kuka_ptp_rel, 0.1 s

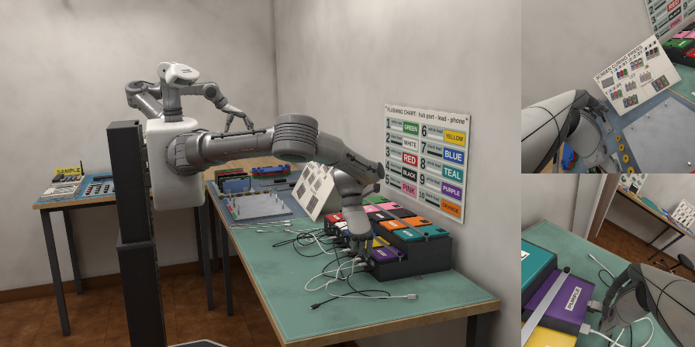R joints 85 78 -103 99 -100 79 -37, 545 -425 77, 10 21 -97, -19 -96 -22, 0, tips 18 39 122, 22 53 123, 7 48 68, -11 47 61. L joints 77 139 -73 129 -70 52 -170, 356 448 333, 0 0 -100, -100 0 0, 104, tips 9 10 133, 25 -112 135, 6 -113 135, -11 -113 131. Torso joints 710. Base. Camera -5 -1508 633, 22 95 -24, 97 -24 -5

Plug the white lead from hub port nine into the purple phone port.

R: PTP_REL {A1 1.38, A2 -0.18, A3 -1.88, A4 0.05, A5 0.54, A6 -0.75, A7 0.21}
L: PTP_REL {A1 0.06, A2 -0.01, A3 0.19, A4 -0.15, A5 0.18, A6 0.25, A7 -0.08}
SET_torso({t1 -1.6})
